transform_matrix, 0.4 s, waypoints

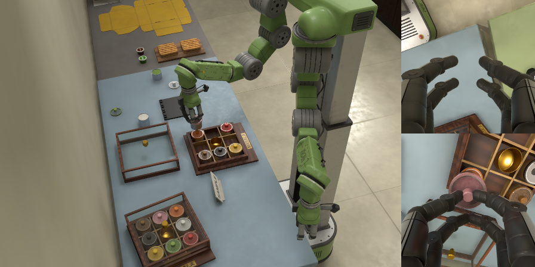R 444 -84 153, 0 -1 -100, -35 94 -1, 9, tips 18 -12 145, 18 12 146, -18 5 143, -18 -4 143. L 220 559 157, 0 0 -100, 35 94 0, 28, tips 19 22 147, 18 -22 147, -18 -21 147, -18 21 147. Base. Camera 664 1275 1408, -13 -70 -70, -97 24 -7
right matrix: -0.937 -0.349 -0.002 0.444 -0.349 0.937 -0.008 -0.084 0.004 -0.006 -1.000 0.153; gripper: 0.009; thumb: 0.018 -0.012 0.145; index: 0.018 0.012 0.146; middle: -0.018 0.005 0.143; ring: -0.018 -0.004 0.143
left matrix: -0.939 0.345 0.003 0.220 0.345 0.939 -0.003 0.559 -0.004 -0.002 -1.000 0.157; gripper: 0.028; thumb: 0.019 0.022 0.147; index: 0.018 -0.022 0.147; middle: -0.018 -0.021 0.147; ring: -0.018 0.021 0.147
base: 0.000 0.000 0.000

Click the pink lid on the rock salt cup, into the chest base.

right matrix: -0.978 -0.209 -0.003 0.444 -0.209 0.978 -0.001 -0.013 0.003 -0.001 -1.000 0.145; gripper: 0.000; thumb: 0.018 0.018 0.126; index: 0.018 -0.032 0.114; middle: -0.018 -0.029 0.117; ring: -0.018 0.031 0.116
left matrix: -0.938 0.345 0.004 0.220 0.345 0.938 -0.004 0.559 -0.005 -0.002 -1.000 0.157; gripper: 0.027; middle: -0.018 -0.022 0.147; ring: -0.018 0.022 0.147
